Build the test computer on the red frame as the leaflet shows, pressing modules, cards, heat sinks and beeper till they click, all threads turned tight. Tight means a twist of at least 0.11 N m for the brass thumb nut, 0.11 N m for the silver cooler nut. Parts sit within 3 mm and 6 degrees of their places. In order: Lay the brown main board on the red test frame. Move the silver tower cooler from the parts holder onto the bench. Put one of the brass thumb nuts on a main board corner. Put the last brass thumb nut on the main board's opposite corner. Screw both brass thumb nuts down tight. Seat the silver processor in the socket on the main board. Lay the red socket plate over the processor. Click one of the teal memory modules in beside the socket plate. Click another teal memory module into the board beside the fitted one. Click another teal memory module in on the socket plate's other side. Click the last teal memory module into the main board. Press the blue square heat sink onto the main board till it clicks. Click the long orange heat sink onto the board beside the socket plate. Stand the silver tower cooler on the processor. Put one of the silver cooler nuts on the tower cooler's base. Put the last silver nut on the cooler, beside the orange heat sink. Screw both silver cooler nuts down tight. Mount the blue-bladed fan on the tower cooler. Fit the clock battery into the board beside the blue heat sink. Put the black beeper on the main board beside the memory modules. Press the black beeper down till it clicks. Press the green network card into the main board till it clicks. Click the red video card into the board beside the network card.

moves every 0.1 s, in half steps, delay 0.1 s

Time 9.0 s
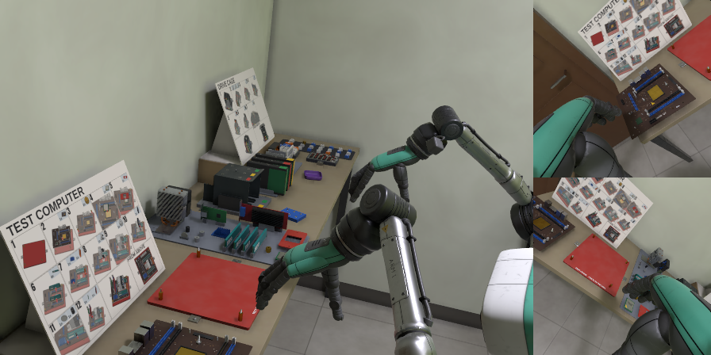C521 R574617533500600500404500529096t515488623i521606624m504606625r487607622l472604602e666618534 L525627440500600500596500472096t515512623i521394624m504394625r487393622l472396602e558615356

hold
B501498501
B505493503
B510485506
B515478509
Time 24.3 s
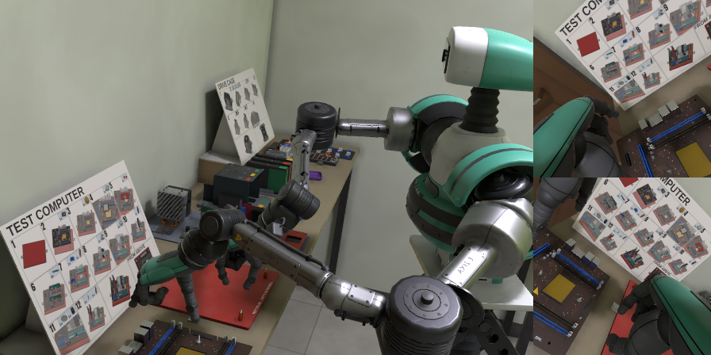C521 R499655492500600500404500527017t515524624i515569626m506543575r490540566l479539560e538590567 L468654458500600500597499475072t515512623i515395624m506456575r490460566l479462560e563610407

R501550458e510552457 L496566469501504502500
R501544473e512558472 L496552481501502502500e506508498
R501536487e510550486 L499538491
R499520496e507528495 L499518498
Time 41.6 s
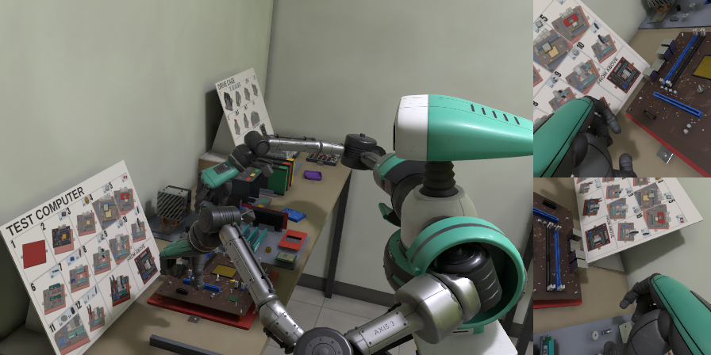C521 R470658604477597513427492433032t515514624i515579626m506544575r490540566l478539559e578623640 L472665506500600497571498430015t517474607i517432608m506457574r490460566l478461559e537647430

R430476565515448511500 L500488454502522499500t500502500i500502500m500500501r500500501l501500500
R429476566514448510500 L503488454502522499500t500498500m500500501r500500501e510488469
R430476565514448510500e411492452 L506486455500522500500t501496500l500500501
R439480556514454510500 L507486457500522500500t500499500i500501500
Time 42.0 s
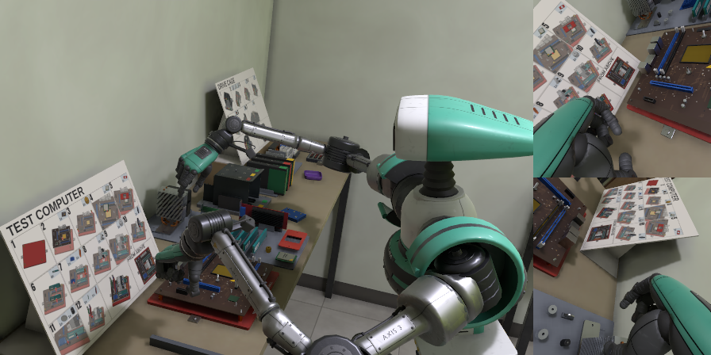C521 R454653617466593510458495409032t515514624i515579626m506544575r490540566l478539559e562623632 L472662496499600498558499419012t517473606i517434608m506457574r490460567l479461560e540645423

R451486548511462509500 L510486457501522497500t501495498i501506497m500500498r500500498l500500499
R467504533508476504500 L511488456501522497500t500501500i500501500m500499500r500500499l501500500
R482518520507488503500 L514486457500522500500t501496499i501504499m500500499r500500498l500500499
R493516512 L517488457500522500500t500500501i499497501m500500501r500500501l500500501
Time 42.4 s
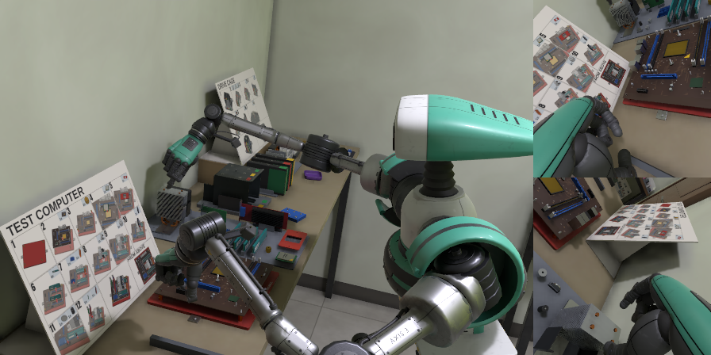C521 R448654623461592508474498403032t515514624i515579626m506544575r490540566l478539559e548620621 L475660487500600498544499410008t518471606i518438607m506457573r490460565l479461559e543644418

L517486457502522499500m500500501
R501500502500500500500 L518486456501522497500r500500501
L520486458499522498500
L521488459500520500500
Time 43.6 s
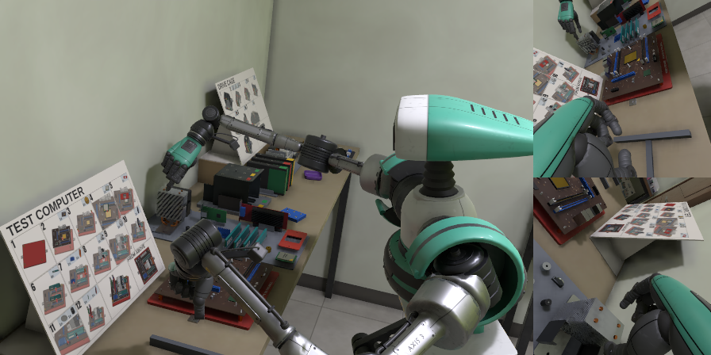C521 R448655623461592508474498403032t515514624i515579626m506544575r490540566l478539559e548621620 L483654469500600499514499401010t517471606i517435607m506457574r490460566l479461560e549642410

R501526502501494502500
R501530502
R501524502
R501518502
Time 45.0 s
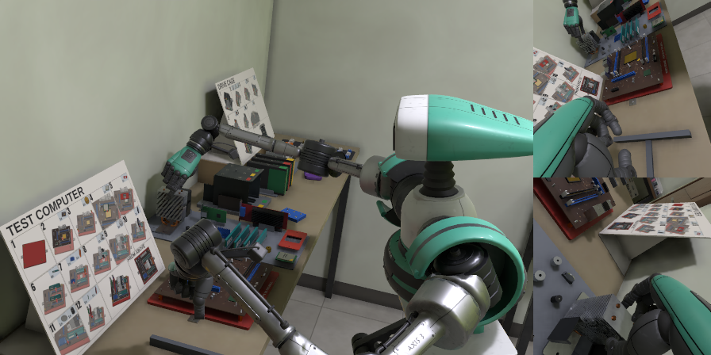C521 R448662624460592508477498403023t515521624i515573626m506544575r490540566l478539559e548624620 L483654469500600499515499401010t517471606i517435607m506457574r490460566l479461560e549642410

Rt500504500i500494500
Rt500504500i500499500
Rt500500499i500498500
Rt501510498i501487497m500500498r500500499l501500499
Rt502520495i503476493m500500497r500500497l501500497
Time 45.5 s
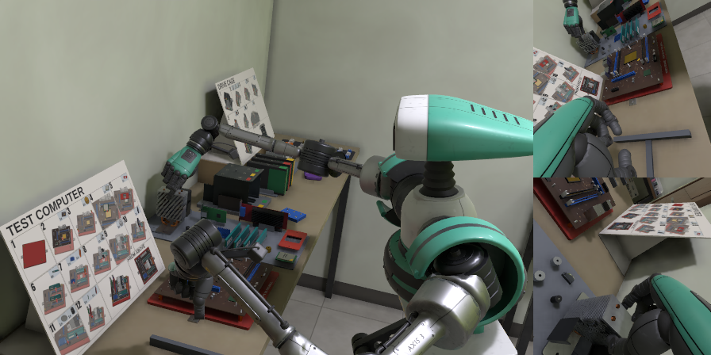C521 R448662624460591508477498403019t515523624i515571626m506544574r490540566l479539559e548624620 L483654469500600499515499401010t517471606i517435607m506457574r490460566l479461560e549642410

Rt502528491i504470489m500500497
R500492500m500500497r500500497l501500497
R500486500t502528491m500500497r500500497l501500497
R502474499m500500497
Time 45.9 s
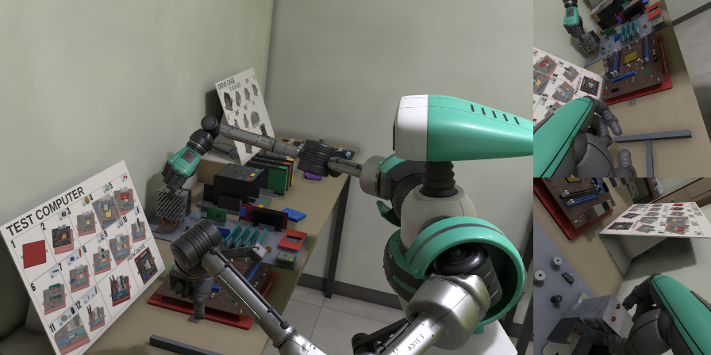C521 R448662624461592508477498403017t515524624i514569625m506544570r490540562l479539556e548623620 L483654470501600499515499401010t517471606i517435607m506457574r490460566l479461560e549642410

R502468499m500500497r500500497l500500498
R502474499
Rm500500497r500501497l500501498
hold
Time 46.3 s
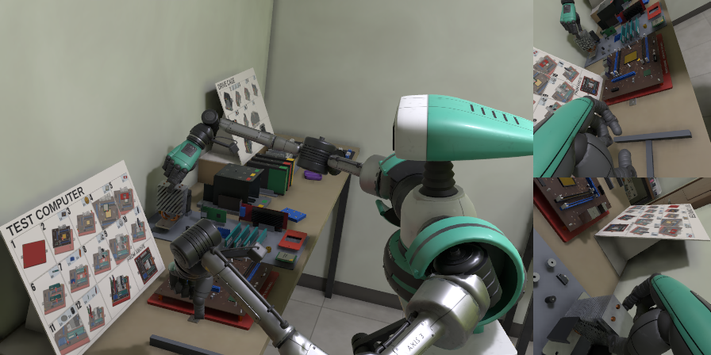C521 R448657624460592508477498403017t515524624i514569625m506544567r490540559l479539553e547622620 L483654469500600499515499401010t517471606i517435607m506457574r490460566l479461560e549642410

Rm500500497
Rl501498502
hold
hold
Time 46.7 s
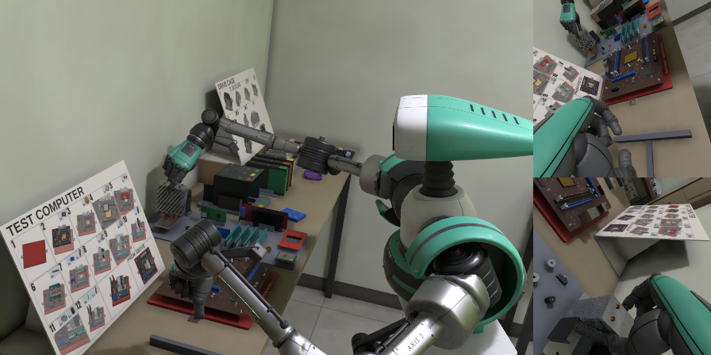C521 R448657624460592508477498403017t515524624i514569625m506544564r490541557l479539553e547622620 L483654470501600499515499401010t517471606i517435607m506457574r490460566l479461560e549642410

Rr499501499
hold
hold
hold
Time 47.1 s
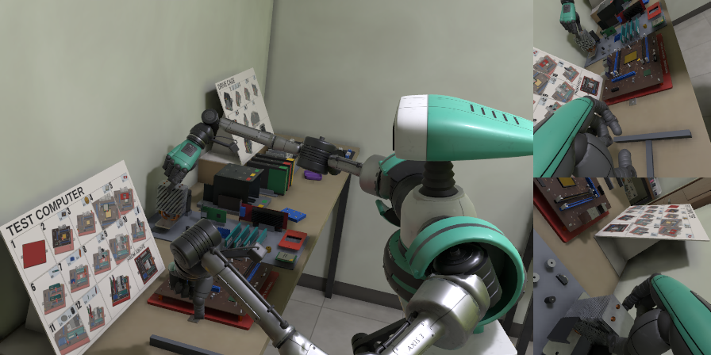C521 R448657624461592508477498403017t515524624i514569625m506544564r490541557l479538554e547622620 L483654470501600499515499401010t517471606i517435607m506457574r490460566l479461560e549642410

hold
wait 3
R502494499
hold
R503494498
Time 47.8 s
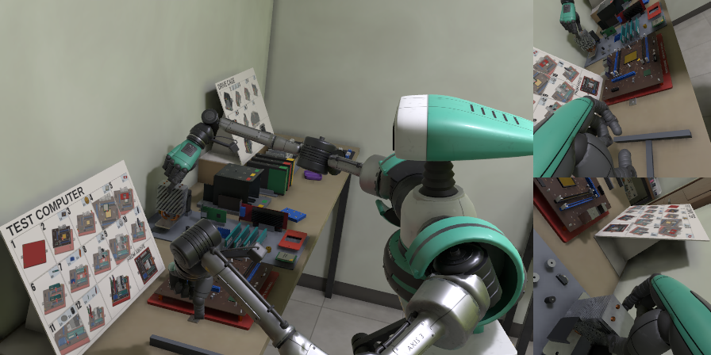C521 R448657624461592508477498403017t515524624i514569625m506544564r490541557l479538554e547622620 L483654470501600499515499401010t517471606i517435607m506457574r490460566l479461560e549642410

hold
hold
hold
R496498483500502500500
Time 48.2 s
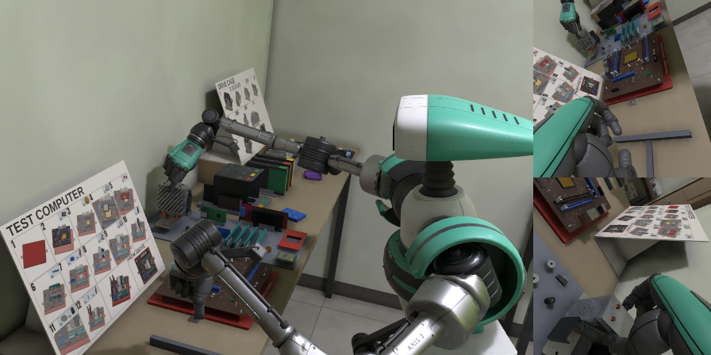C521 R448657624460592508477498403017t515524624i514569625m506544564r490541557l479538554e548622620 L483654470501600499515499401010t517471606i517435607m506457574r490460566l479461560e549642410

R493498461500508500500
R488498436500514500500e515506519
R482498418500518500500
R480498403501522497500
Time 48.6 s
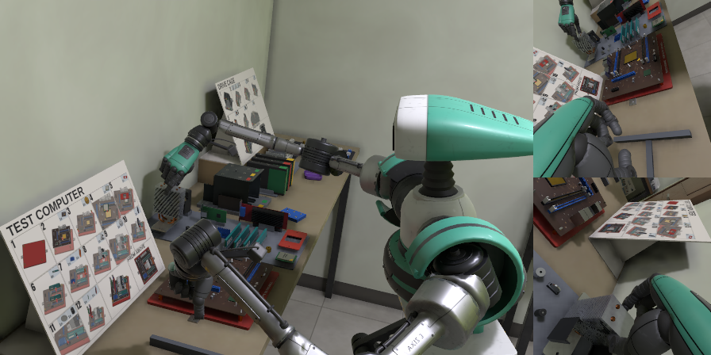C521 R446657614462592511469499405017t515524624i514569625m506544564r490541557l479538554e550623622 L483654470501600499515499401010t517471606i517435607m506457574r490460566l479461560e548642410

R478498397501522497500
R478498401500520500500
R483502415500518500500
R488508440499514498500e487496485
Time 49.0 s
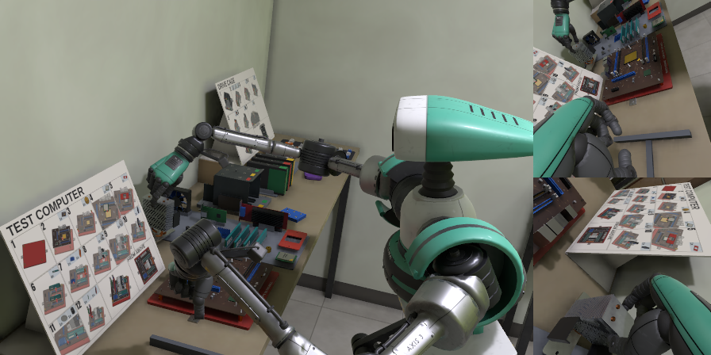C521 R441658593465592517455500411017t515524624i514569625m506544564r490541557l479538554e547624619 L483654469500600499515499401010t517471606i517435607m506457574r490460566l479461560e548642410

R494514466499508498500e493498490
R500508486498504501500e500500500
hold
R501496502
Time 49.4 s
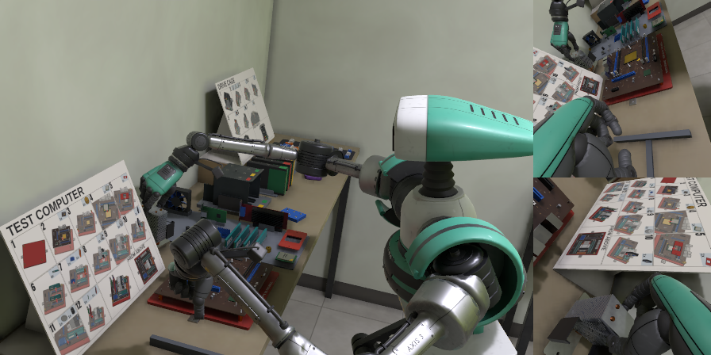C521 R439661587467593519450500414017t515524624i514569625m506544564r490541557l479538554e546623618 L483655469501600499515499401010t517471606i517435607m506457574r490460566l479461560e548642410

hold
L502498499
R502498499
R502500499501500497500
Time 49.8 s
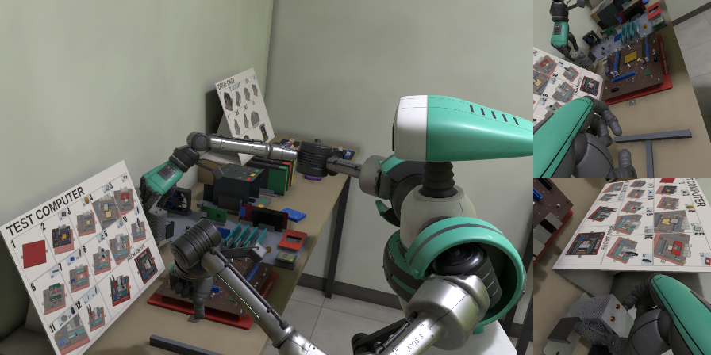C521 R439661587467592519450499414017t515524624i514569625m506544564r490541557l479538554e546623618 L483654469501600499515499401010t517471606i517435607m506457574r490460566l479461560e549642410

R500504500501500494500
R500506500
R500506500
R502504499
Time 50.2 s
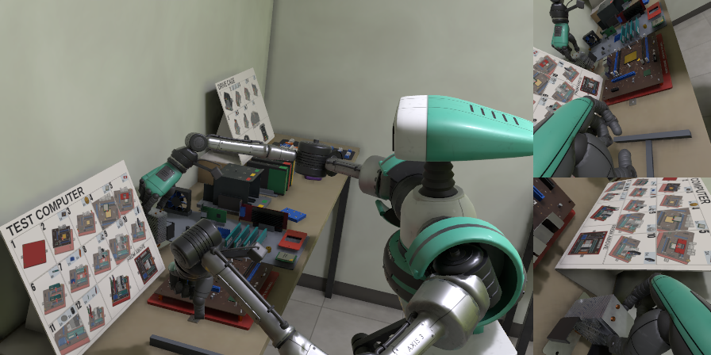C521 R439662587469593519450501414017t515524624i514569625m506544564r490541557l479538554e545624617 L483654469501600499515499401010t517471606i517435607m506457574r490460566l479461560e549642410

R502502499
R502502499
R502504499
hold
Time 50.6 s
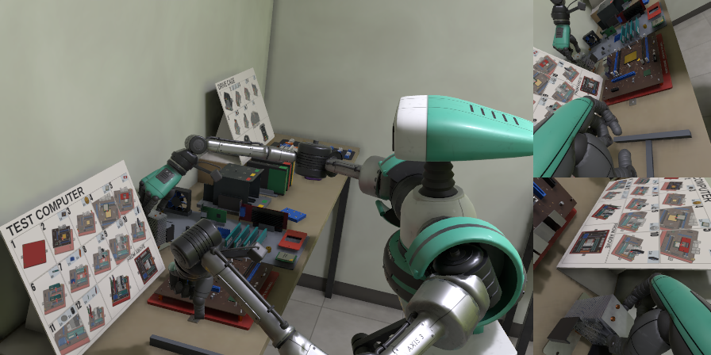C521 R439663587469593519450501414017t515524624i514569625m506544564r490541557l479538554e545624617 L483654469500600499515499401010t517471606i517435607m506457574r490460566l479461560e548642410

R502496499
hold
hold
hold
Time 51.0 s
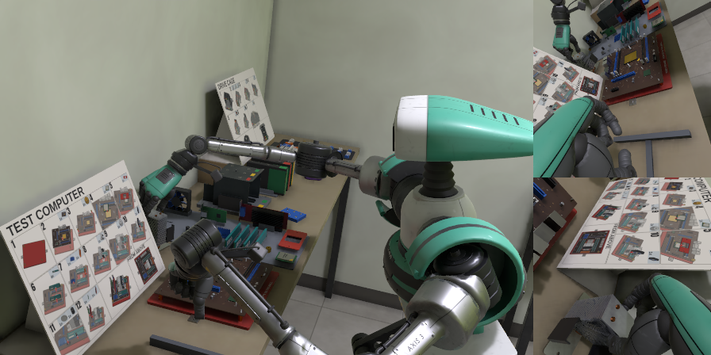C521 R439663586469593519450501414017t515524624i514569625m506544564r490541557l479538554e545624617 L483654469501600499515499401010t517471606i517435607m506457574r490460566l479461560e549642410

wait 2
R500500500t502524493i504476492
Rt501510498i502490498
Rt500499500i500501500
Rt500499500i500501500
Rt500499500i500502500
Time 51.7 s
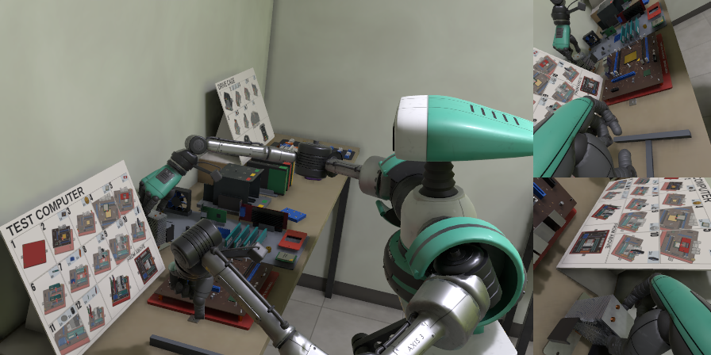C521 R439663586469593519450501414021t515521624i514571626m506544564r490541557l479538554e545624617 L483654469500600499515499401010t517471606i517435607m506457574r490460566l479461560e549642410

Rt500499500i500502500
Rt500496500i500504500m500500501r500500501l500500501
Rt500493500i500506500m500499505r500499504l500500502
Rt500495500m500499507
Rt500498500m500500506l500501503
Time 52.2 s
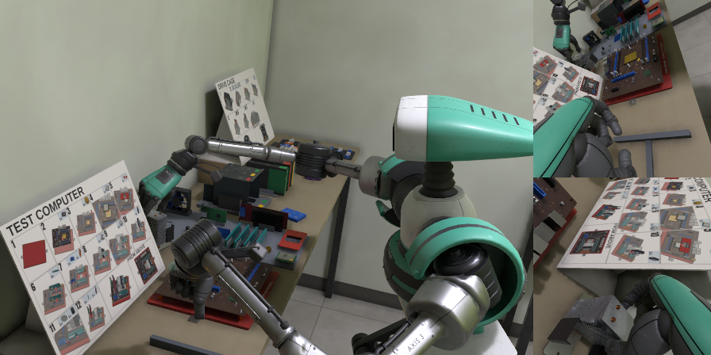C521 R439663586469593519450501414029t515516624i515577626m506543569r490540561l479538556e545624617 L483654469500600499515499401010t517471606i517435607m506457574r490460566l479461560e549642410

Rm500501505r500500502l500501503
Rm500501504r500500502
R500496500r500500502
R501492502r500500502l501500501
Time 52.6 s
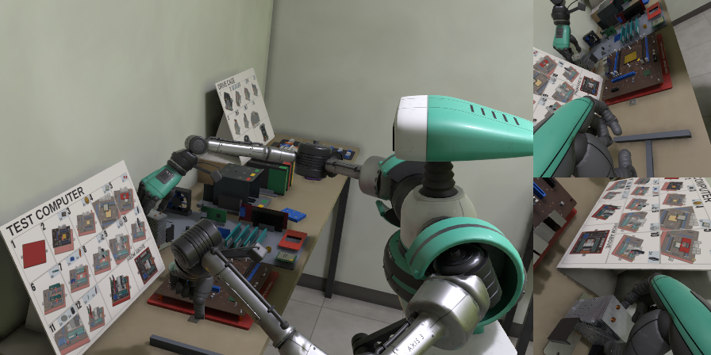C521 R439663586469593519450501414030t515516624i515578626m506544574r490540563l478539558e545624617 L483654469500600499515499401010t517471606i517435607m506457574r490460566l479461560e549642410

R501486502r500500502
R500476500r500500502
R500470500r500500502
R502478499
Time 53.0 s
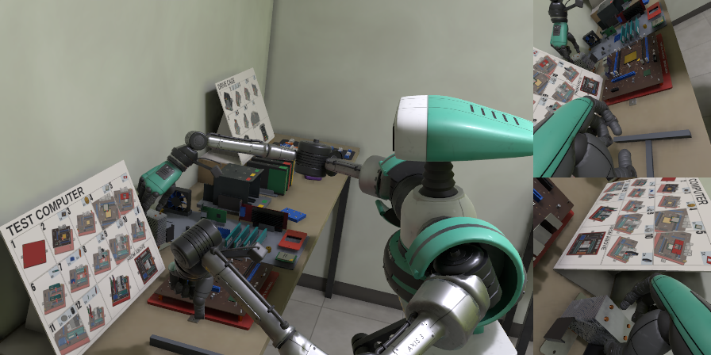C521 R439658587469593519450501414030t515516624i515578626m506544574r490540565l479539559e545623617 L483654469500600499515499401010t517471606i517435607m506457574r490460566l479461560e549642410

hold
R500498500
hold
R500498500t500502500i500498500
R500486500t500508500i500492500
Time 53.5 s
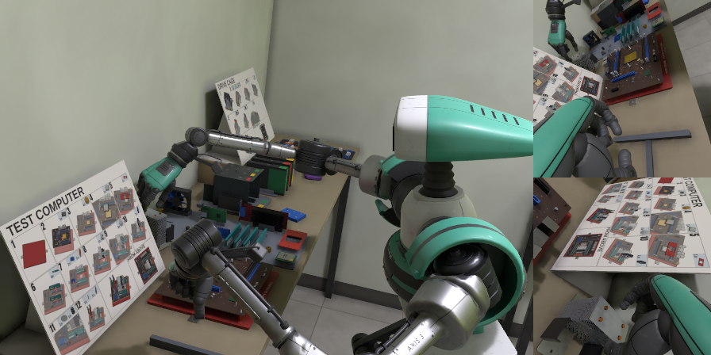C521 R439658587469593519450501414030t515516624i515577626m506544574r490540566l479539559e544622616 L483654469500600499515499401010t517471606i517435607m506457574r490460566l479461560e548642410

R501470502t500512500i500487500
R502466521502506503500t500512500i500488500
R504472548504514509500t501505499i501494499
R503498575506520513500t500499500i500497500
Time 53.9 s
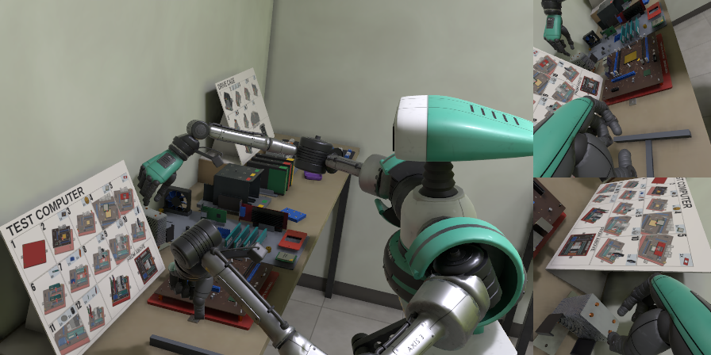C521 R439652591467592522445501416011t515529624i515564625m506544574r490540566l479539559e546620619 L483654469500600499515499401010t517471606i517435607m506457574r490460566l479461560e549642410

R502528595508526516500t500500499e542508544
R503544604510530518500t501510498i502489497m500500499r500500499l500501499
R503544604511530519500t500500501i500499499m500499500r500500501l500500501
R504544601511528519500t500499501i500499500r500500501l500500501
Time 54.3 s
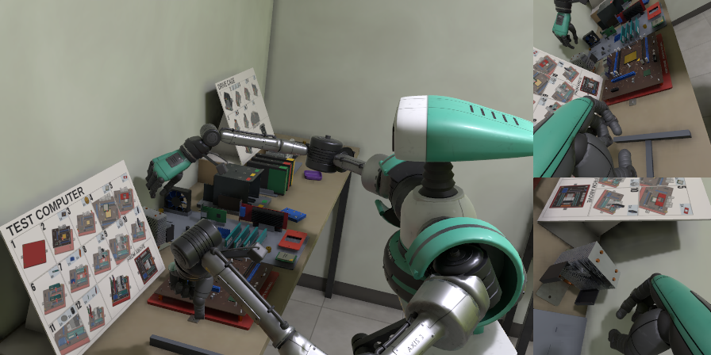C521 R439659614462585536429498429003t516533623i516558624m506544574r490540566l479539559e556623628 L483654469500600499515499401010t517471606i517435607m506457574r490460566l479461560e548642410

R504546601511528519500t499498501i499506502m500500501
R503552600510528518500
R501558594510526518500t500501500
R500566568508520512500e509516503
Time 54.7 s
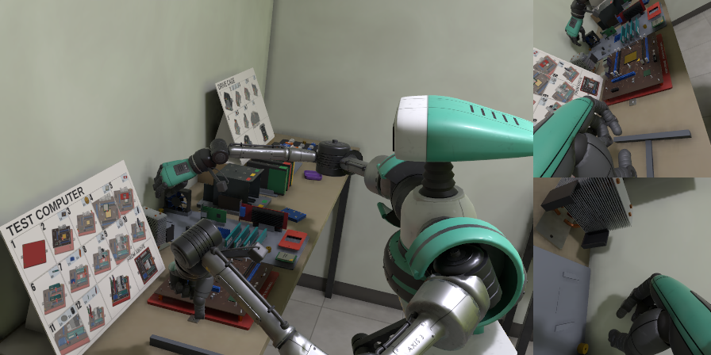C521 R440670636460577550417492445008t515530624i515563626m506544575r490540567l479539560e562628632 L483654469500600499515499401010t517471606i517435607m506457574r490460566l479461560e548642410

R501570533505510507500
R500560510502504503500
R501546502
R500524500
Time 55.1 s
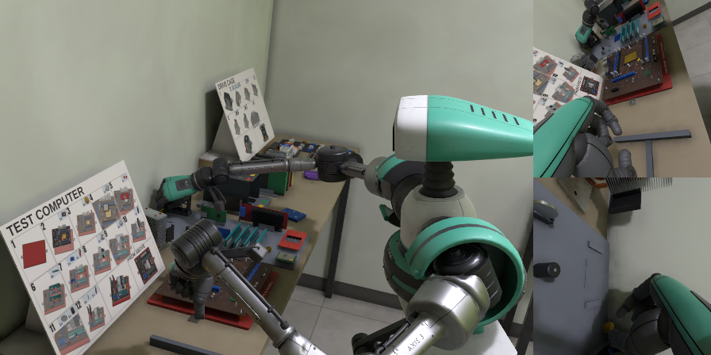C521 R440683640460575553415491449008t515530624i515563626m506544575r490540567l479539560e562631631 L483654469500600499515499401010t517471606i517435607m506457574r490460566l479461560e549642410

hold
R500500500
hold
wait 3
R497502502504498502500
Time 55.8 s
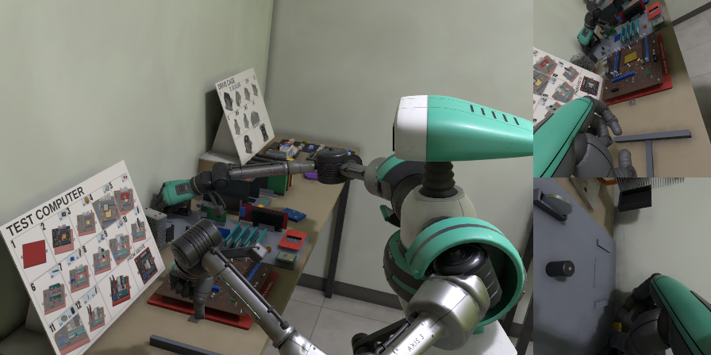C521 R440684641460574554415491449008t515530624i515563626m506544575r490540567l479539560e562632631 L483654469500600499515499401010t517471606i517435607m506457574r490460566l479461560e549642410

R495506503507496503500
R493508505507496503500
R494506509505496504500
R495502511
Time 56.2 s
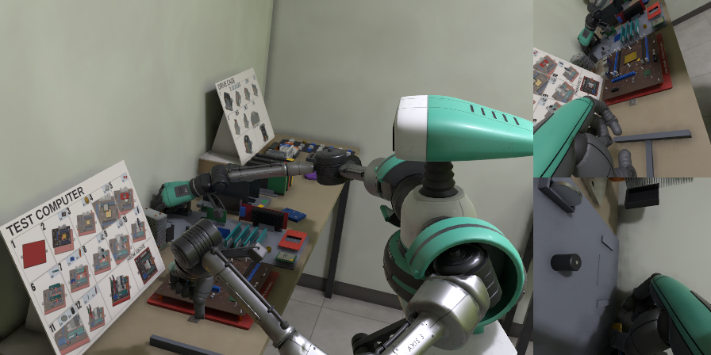C521 R439686642457571555416491446008t515530624i515563626m506544575r490540567l479539560e561633630 L483654469500600499515499401010t517471606i517435607m506457574r490460566l479461560e549642410

R497500509
R496500508
R496500505
R498500504
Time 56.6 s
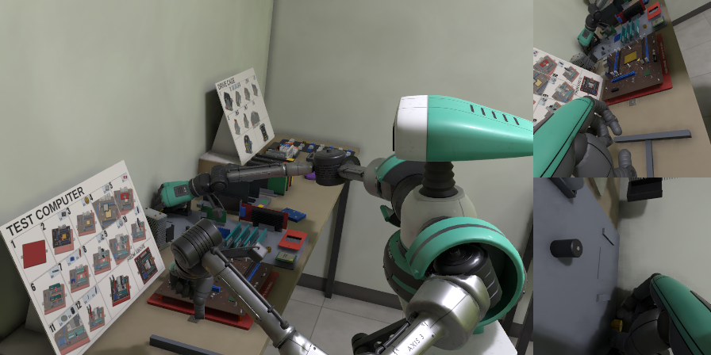C521 R438686643457571555417491446008t515530624i515563626m506544575r490540567l479539560e560633629 L483654469500600499515499401010t517471606i517435607m506457574r490460566l479461560e549642410

hold
hold
hold
R500498500
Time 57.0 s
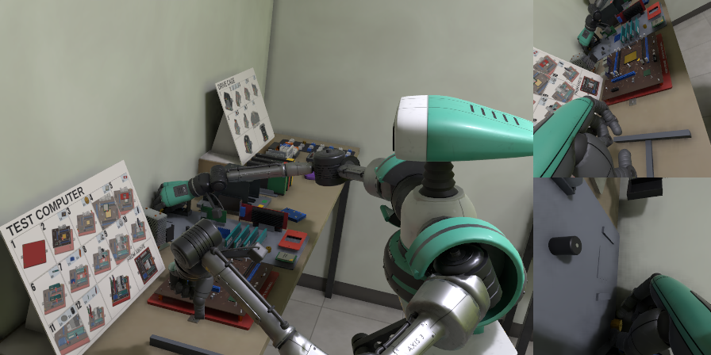C521 R438686644457571555416491446008t515531624i515563626m506544575r490540567l479539560e560633629 L483654469500600499515499401010t517471606i517435607m506457574r490460566l479461560e549642410

R498498501t500505500i501494500
Ri500494500
R498500501i500494500
Rt500502499i500497499r500500499
Rt500506498i501493497m500500497r500500497l500501498
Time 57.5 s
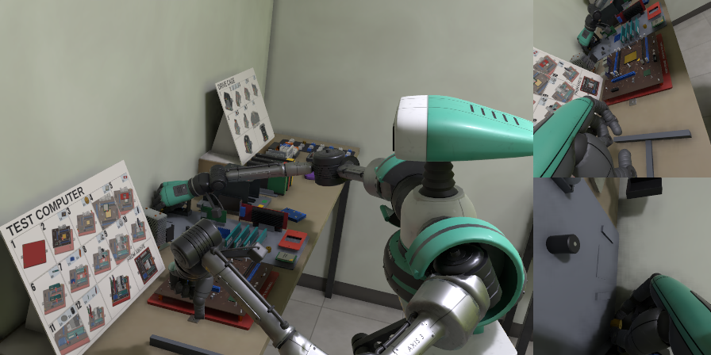C521 R437686644457571555416491446003t515534625i515559626m506544575r490540567l479539560e559633629 L483654469500600499515499401010t517471606i517435607m506457574r490460566l479461560e549642410

R501500502l501500497
Rt500506498i501494498m500500497r500500497l501500497
Rt500502500i500498500m500500497r500500497l501500497
Rt500500501i500500501m500500497r500500497
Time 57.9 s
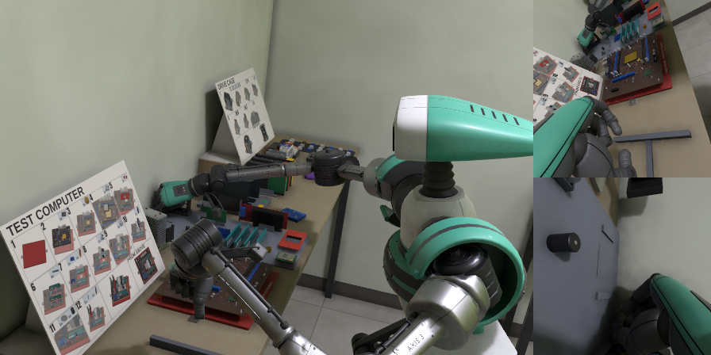C521 R437686644457571555416491446000t515539623i517553624m506544571r490540563l479539557e559633629 L483654469500600499515499401010t517471606i517435607m506457574r490460566l479461560e549642410

R502496499t500496501i499504501
R504494492t499479504i498522504m500500501r500500501l500500501
R510490486t499459502i497543502m500500502r500501503l500500503
R512490482t500455498i498546498m500500502r500500504l500500504
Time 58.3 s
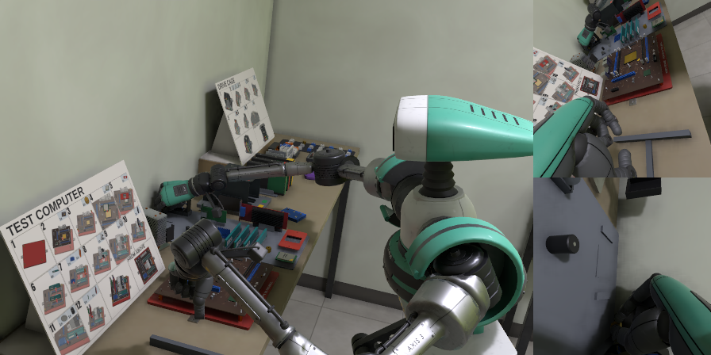C521 R438685642457571555417491445019t516523627i515569628m507544570r490540562l479539557e560633630 L483654469500600499515499401010t517471606i517435607m506457574r490460566l479461560e549642410

R513488487t499459494i500540494m500500502r500500503l500500502
R509488489t498466491i501539491m500500502r500500502l500500502
R504492492503504501500t496472490i501535488m500500503
R502494492505510497500t497480491i499531487
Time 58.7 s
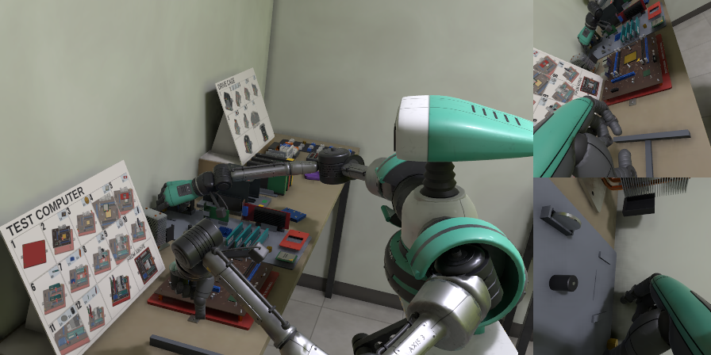C521 R441683639457571556416492446070t516486622i518598626m507544573r490540566l479539560e564632632 L483654469500600499515499401010t517471606i517435607m506457574r490460566l479461560e549642410

R500494493507516495500i498527487
R497492492508520494500t498492496i498523488
R497490492508522497500t499498499i497521488
R496488491508520497500t500509505
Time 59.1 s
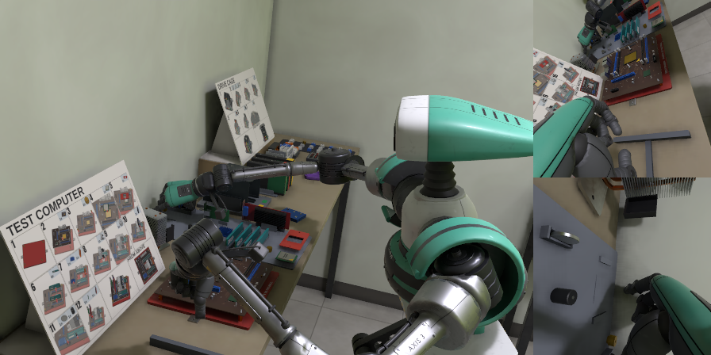C521 R444682638467569564410498456088t514473616i520608623m507544574r490540566l479539560e562633631 L483654470500600499514499401010t517471606i517435607m506457574r490460566l479461560e548642410

R495488493508520497500t501513506
R497488495508520497500t501512505i495515491
R498488497506520498500t501507503i493514491
R499488498506520498500i492512492
